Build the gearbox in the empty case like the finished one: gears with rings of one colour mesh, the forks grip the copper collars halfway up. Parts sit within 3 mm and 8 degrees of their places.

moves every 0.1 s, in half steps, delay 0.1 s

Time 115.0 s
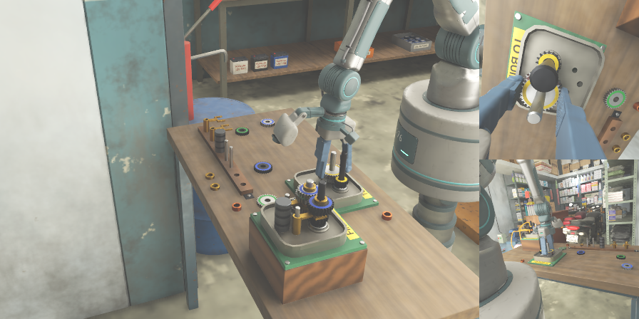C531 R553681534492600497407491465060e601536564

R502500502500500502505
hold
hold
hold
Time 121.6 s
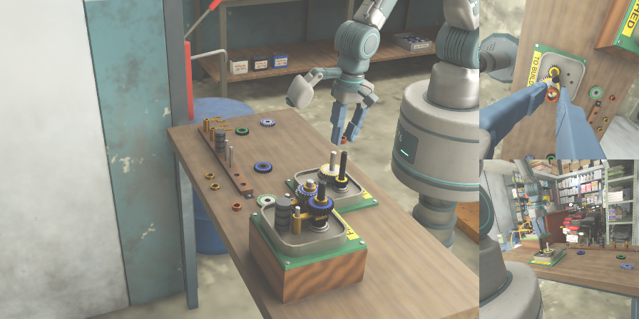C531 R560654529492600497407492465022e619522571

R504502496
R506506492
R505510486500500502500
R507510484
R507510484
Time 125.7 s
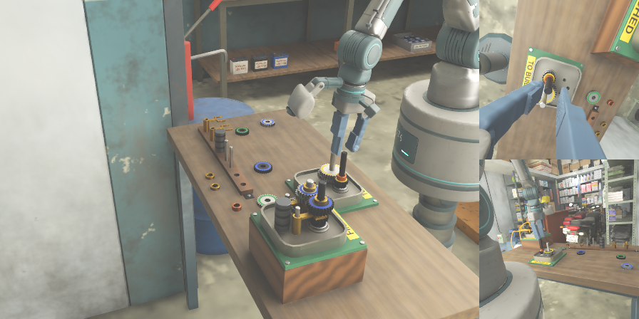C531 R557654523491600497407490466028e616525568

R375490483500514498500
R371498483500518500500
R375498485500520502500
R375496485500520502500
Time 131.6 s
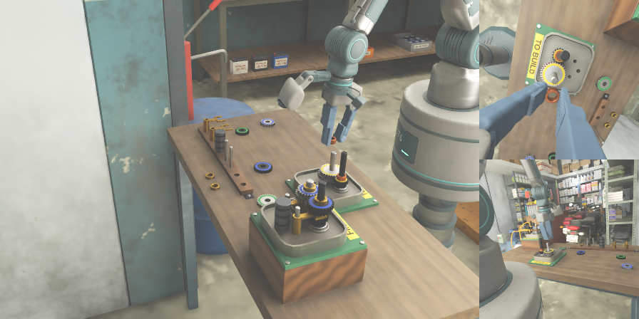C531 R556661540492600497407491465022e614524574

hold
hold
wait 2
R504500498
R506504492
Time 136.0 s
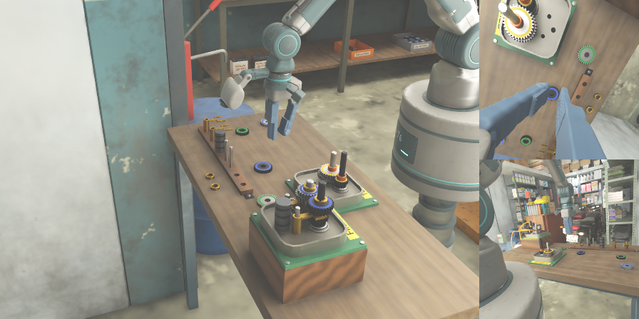C531 R516661549498600498411497455018e590540577

R388508544504490498500
R399520540502492498500
R417530533502494500500
R449530522
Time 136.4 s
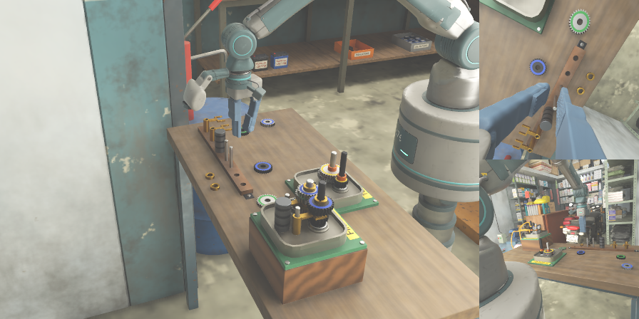C531 R495665557501600500414501450018e576555579

R476526509500498502500
R494514502
hold
hold
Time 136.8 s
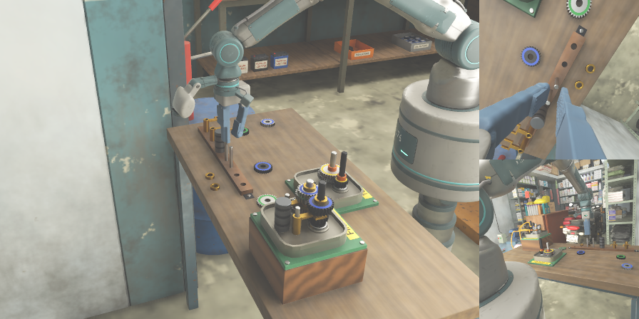C531 R491669558500600500414500449018e573560579

hold
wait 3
R504496500
hold
hold
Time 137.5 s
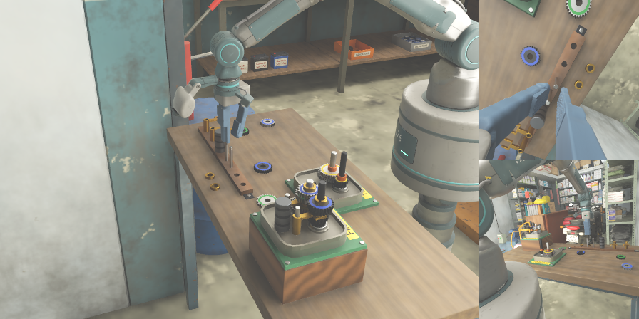C531 R491668558500600500414500449018e573559579

R502498500
hold
R502500500
R502510502
R502524502
R504532502
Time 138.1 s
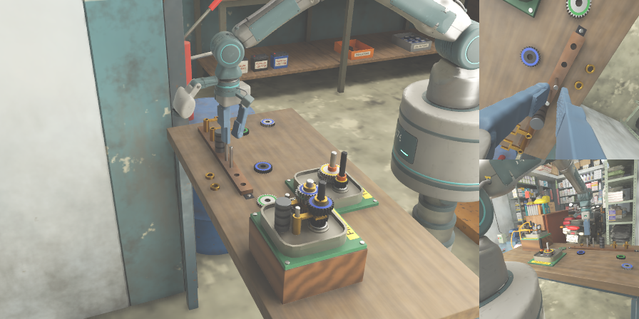C531 R491670558500600500414500449018e573561579

R504532502
R504530502
R504530502
R504522502
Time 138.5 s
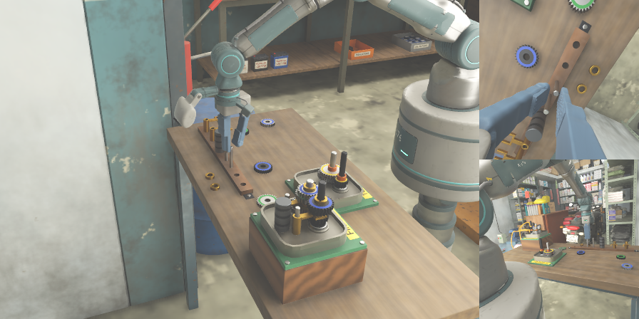C531 R491677558500600500414500449018e571564578

R504512502
hold
hold
hold
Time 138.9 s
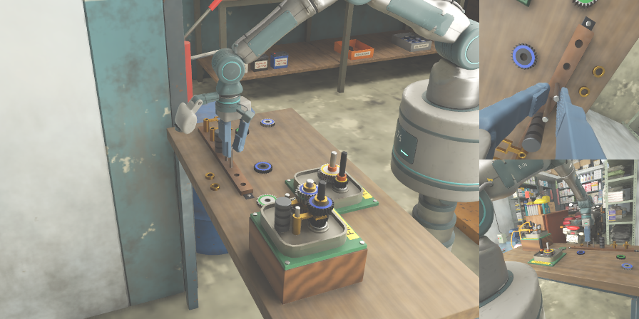C531 R492680558500600500414500449018e570565578

R502498500500500500482
hold
hold
hold
hold
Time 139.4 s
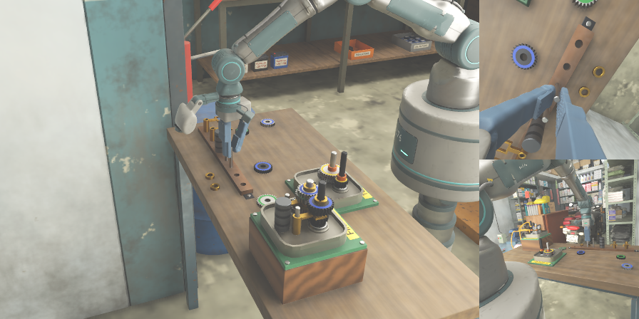C531 R492680558500600500414500449008e570565578

hold
R502484502
R502470502
R508446498500498500500
R518432489500494500500
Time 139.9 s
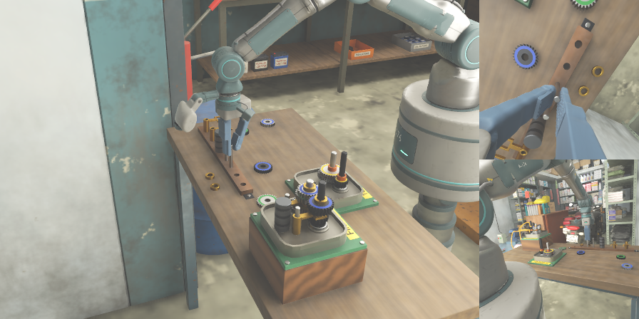C531 R492676558500600500414500449008e572562579

R547424468500484500500
R578432447500474500500
R604452432500464500500
R613474426500458500500
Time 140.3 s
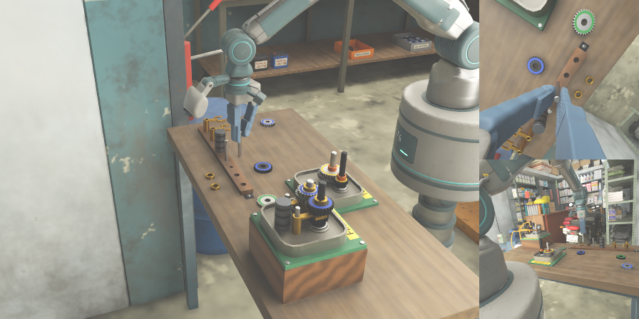C531 R503663551499600500422500438008e583547575

R615492424500456498500
R617498422500456498500
R617500424500456498500
R615504424500458498500
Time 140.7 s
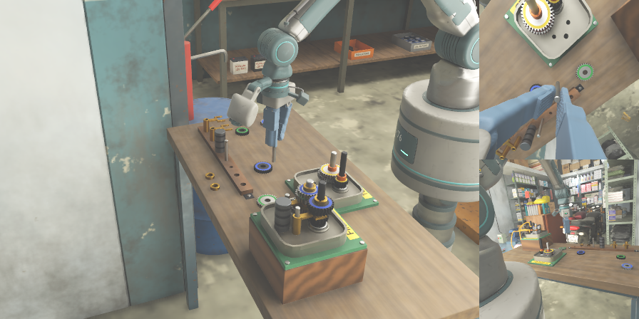C531 R527661536499600500445500417008e597537568

R606512430500466498500
R592524441498474498500
R563530462498484498500
R533530481500492498500
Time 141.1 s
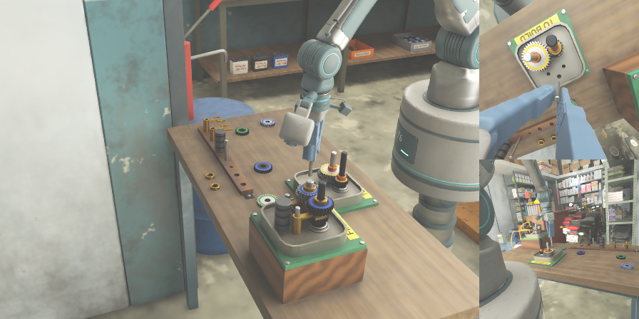C531 R547665523499600500465500406008e604534562

R512518494
hold
R502496502498500500500
hold
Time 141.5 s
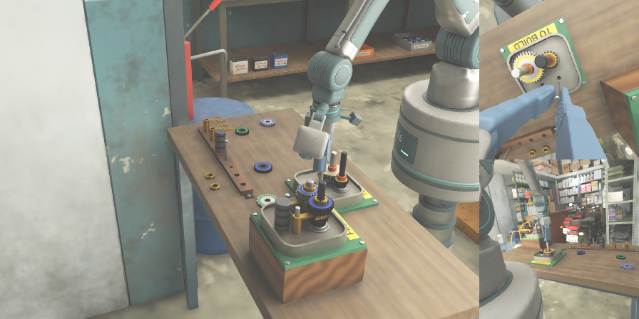C531 R550668521500600501467501406008e603536560

hold
hold
hold
R504502500
R508508500
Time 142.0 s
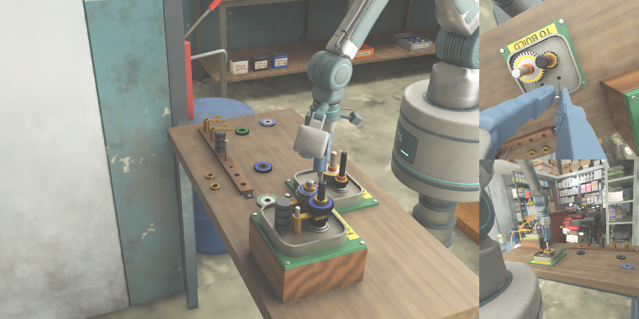C531 R550668521500600500467500406008e603536560

R512514498498500502500
R512512498
R508510500
R504508502
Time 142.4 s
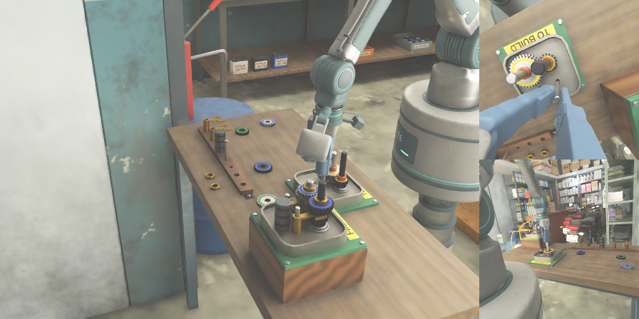C531 R552671520499600499467499406008e603536559

R502508504
R502510504
R502516502
R502520502
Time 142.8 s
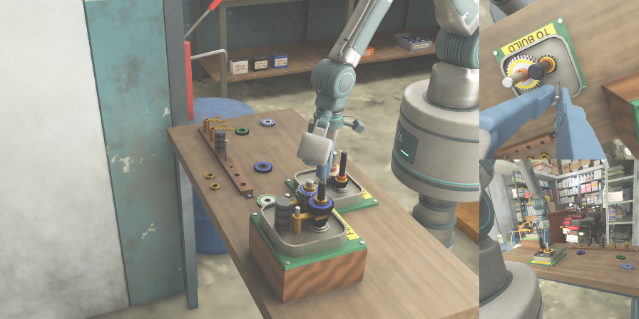C531 R552674520500600499467499406008e602538559

R502516502
R502508502
hold
hold
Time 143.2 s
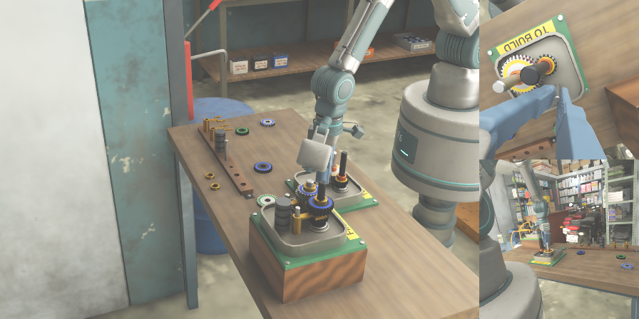C531 R552677520499600499467499406008e601539558

R500498502
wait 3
R502498502500500500510
R502498502500500500506
hold
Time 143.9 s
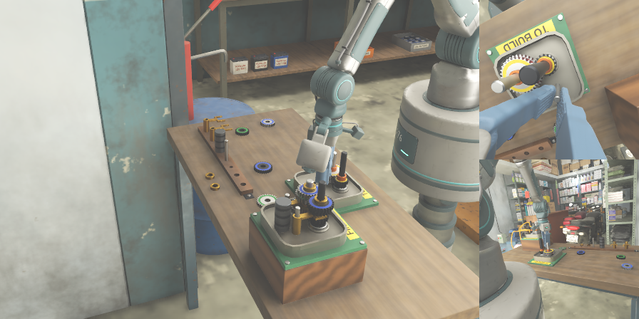C531 R552677520500600499467499406008e601539558

hold
hold
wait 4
R502496504
hold
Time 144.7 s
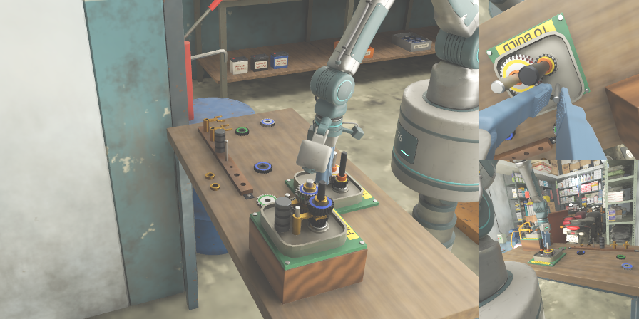C531 R552677520500600499467499406014e601539558

hold
hold
R500496500
R500492500
R500482500
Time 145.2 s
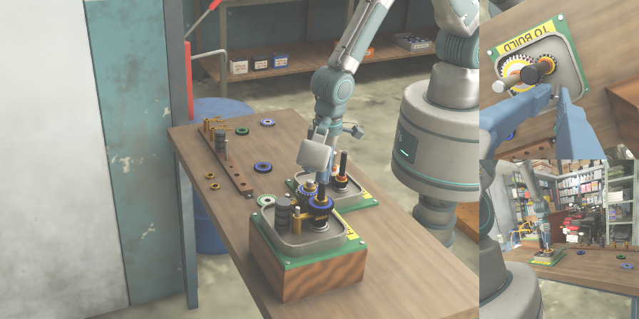C531 R551677520500600499467499406014e601539558

R500470502
R492452510
R477440521500502500504
R448452544500508500500
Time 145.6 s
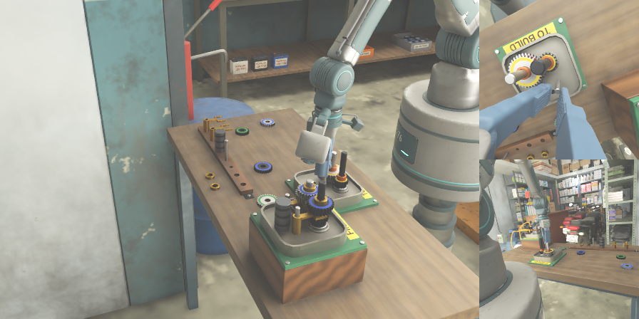C531 R548667523500600499466499406018e603535561

R418472565500516500500
R403490578500522500500
R401494580500526500500
R405496580500528500500
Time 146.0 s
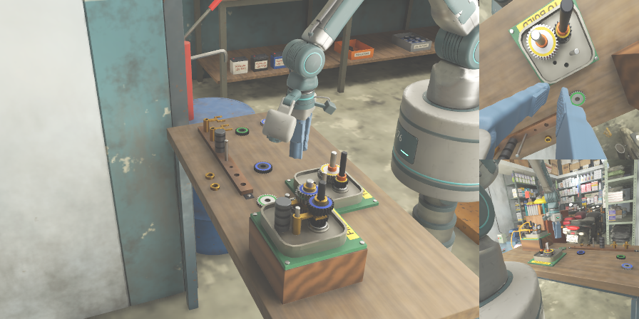C531 R531665535500600499454499411018e595538569

R403496578502528502500
R403498578502528502500
R403498578502528502500
R403498580500528500500
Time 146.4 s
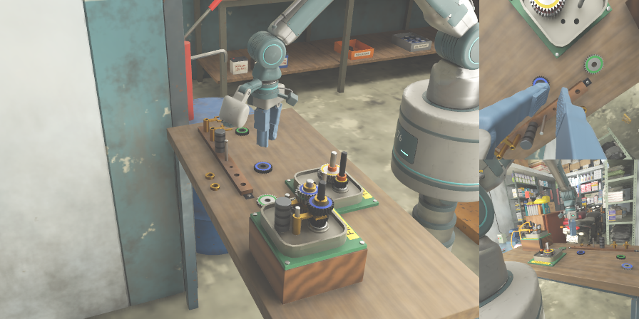C531 R510665550500600500437500423018e584546576

R405500578500526502500
R413504571500520502500
R426508559502516502500
R449512540
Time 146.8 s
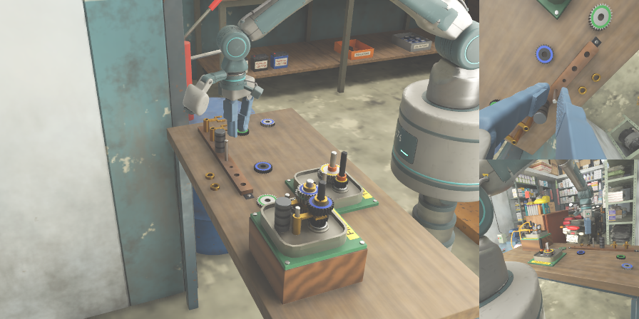C531 R492666564501600500425501433018e574557582

R473514523500504502500
R490508510
hold
hold
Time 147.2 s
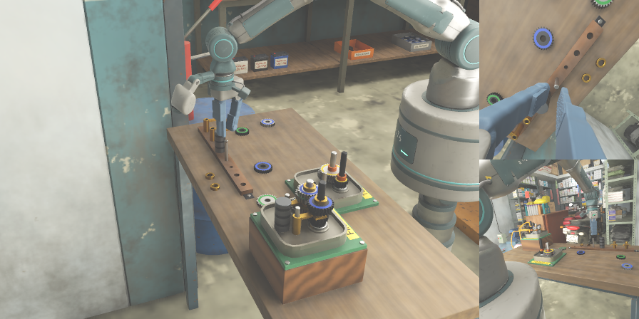C531 R487669567500600500424500435018e571561584

hold
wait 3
R502496498
hold
hold
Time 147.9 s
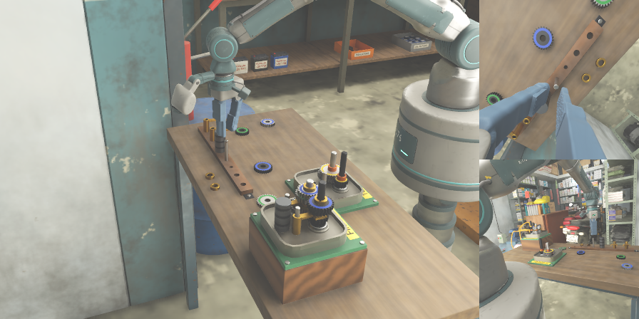C531 R487668567500600500424500435018e571561584

hold
R504510500
R506522500
R506532500
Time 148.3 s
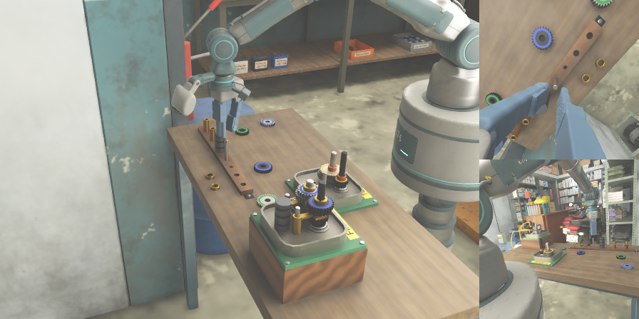C531 R488671567500600500424500435018e571562583

R504532502
R504532502
R502528502
R502522502
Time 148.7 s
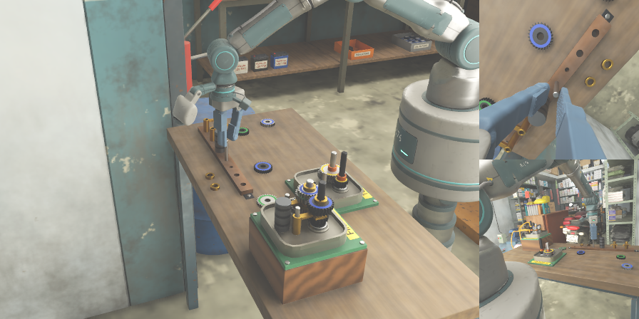C531 R488678567500600500424500435018e569565583

R504512502
R504504502
hold
hold
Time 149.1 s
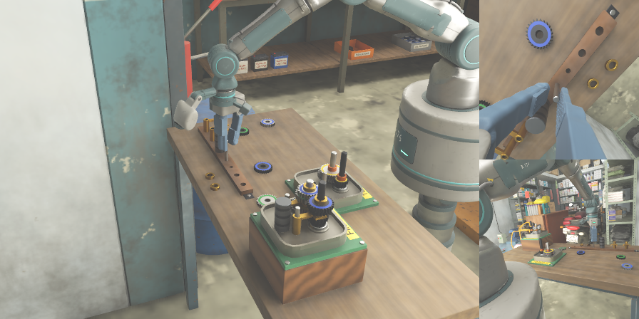C531 R488680567500600500424500435018e569566583

R502496500500500500482
hold
hold
hold
hold
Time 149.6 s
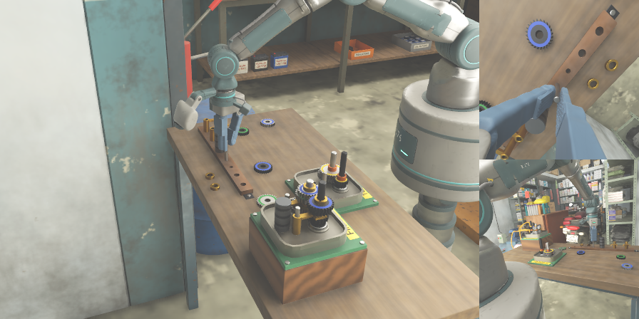C531 R488680567500600500424500435008e569566583

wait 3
R500484500
R502470500
R506448498500498502500
R516434491500496502500
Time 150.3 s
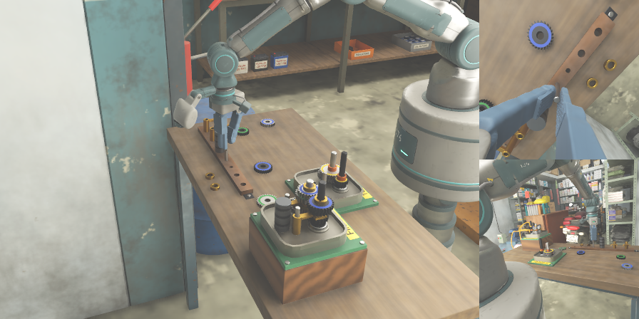C531 R488676567501600500424500435008e570563583

R547426472500488500500
R578432451500480500500
R602452436500474500500
R612474430500470498500
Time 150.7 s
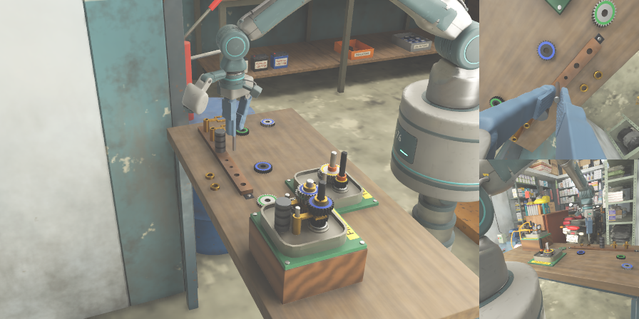C531 R499663560499600500432499427008e582548580

R615492428500468498500
R615498428500466498500
R617500428500466498500
R615504428500468498500
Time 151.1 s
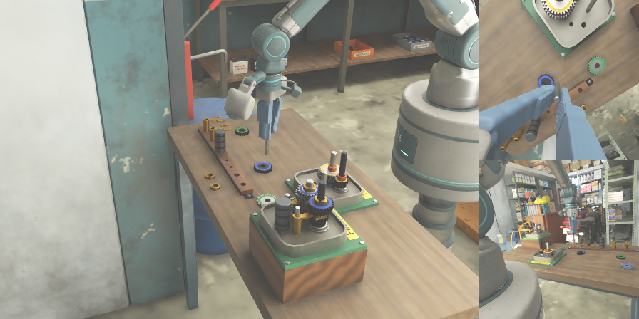C531 R523661546499600500450500413008e595537573

R606514434500474498500
R592522445500480498500
R561528464500488498500
R531528481498494498500
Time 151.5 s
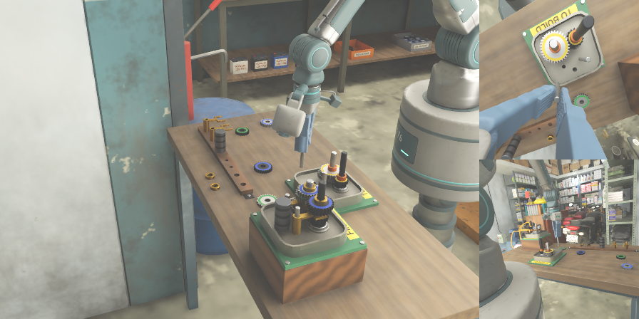C531 R543665534499600501466500406008e602533567

R510518496
hold
R502496502
hold
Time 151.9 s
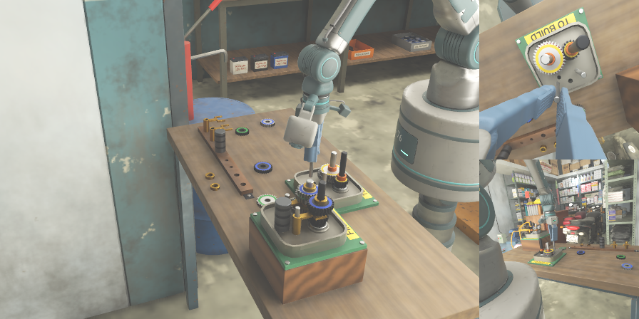C531 R545668532500600500467500406008e601534566

R502498502
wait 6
R502496504
hold
hold
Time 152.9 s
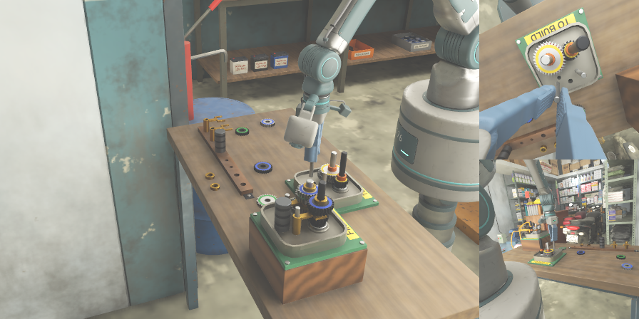C531 R545668533500600500467500406008e601534567

R500498502
R502498502
R506504500
R512508498
R514512497498500502500
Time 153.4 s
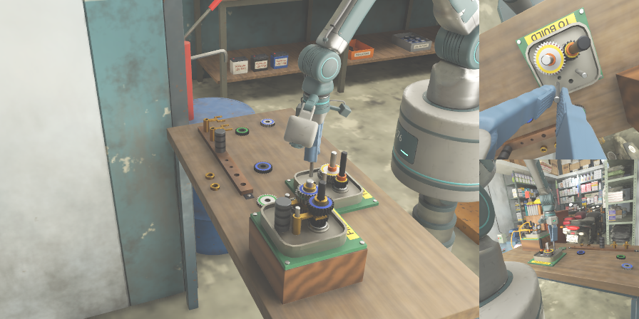C531 R546669532500600500467500406008e601535566

R514512497
R510510500
R504508502
R500508502
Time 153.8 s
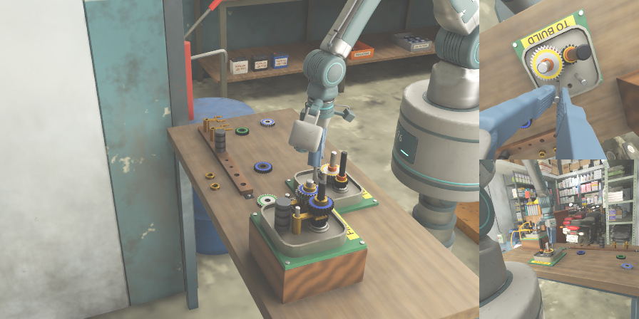C531 R548672532499600499467499406008e601535565

R500510502
R502514502
R502520504
R502516504
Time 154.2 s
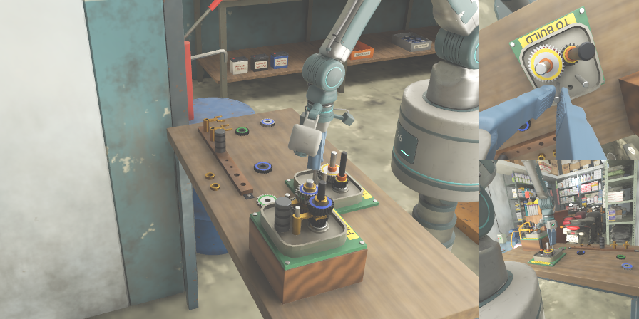C531 R548675532499600499467499406008e599537564

R502510504
hold
hold
R502498502
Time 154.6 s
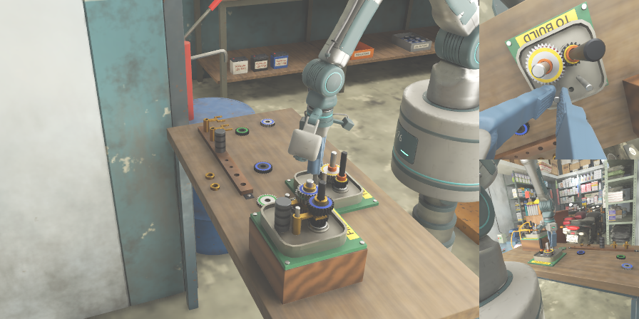C531 R548677532499600499467498406008e599538564

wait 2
R502498504500500500510
R502498504500500500506
hold
R500498502
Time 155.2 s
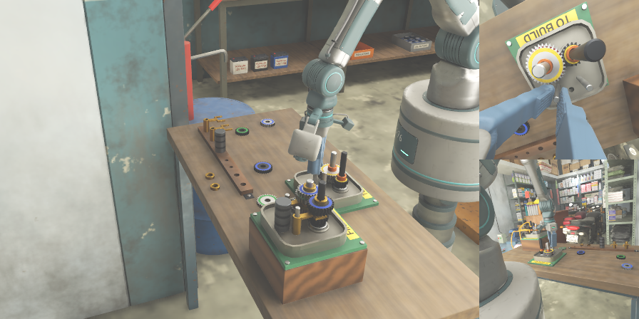C531 R548677532499600499467499406017e599538564

hold
hold
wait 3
R502496500
R502492500
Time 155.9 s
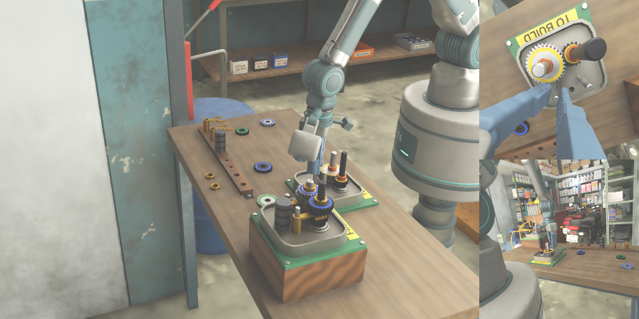C531 R548677532499600499467499406014e598538564

R500480500
R498466502
R488448512
R475438529500498500512
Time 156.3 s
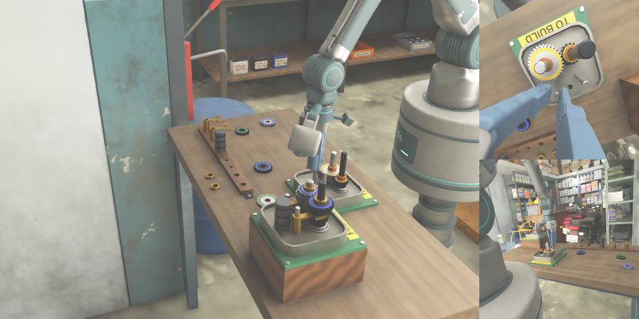C531 R547672532499600499467499406014e601535566

R446452556500494500500
R421476579500490500500
R405494592502486500500
R403496594502484500500
